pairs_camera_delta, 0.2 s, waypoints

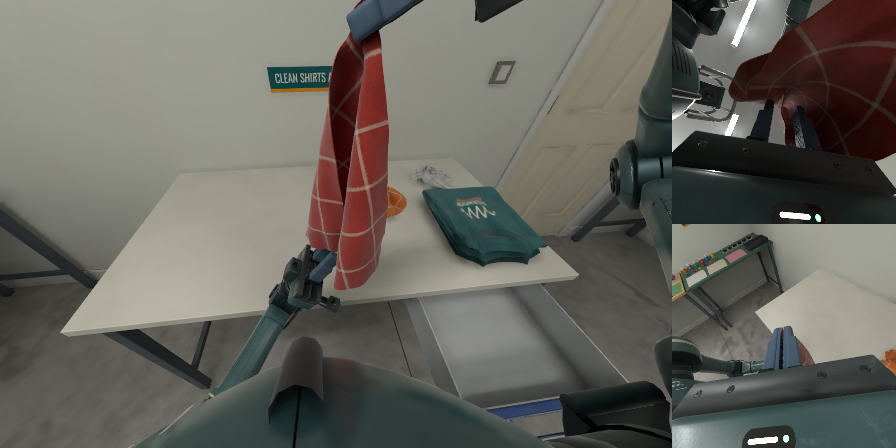R 26 -176 195, -80 13 58, 38 -63 68, 2. L -4 44 380, 52 -60 -61, 6 -69 72, 28. Base. Head -7 43. Camera 1381, 0 -73 -68

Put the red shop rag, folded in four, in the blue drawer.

R: position x=+0 y=+0 z=+0 rotation rx=+0.0 ry=+0.0 rz=+0.1 grip=-2 | L: position x=+6 y=-7 z=-7 rotation rx=-0.1 ry=-0.1 rz=+0.0 | base forward=+0 left=+0 turn_left=+0.0 | head pan=-0.1 tilt=+0.0
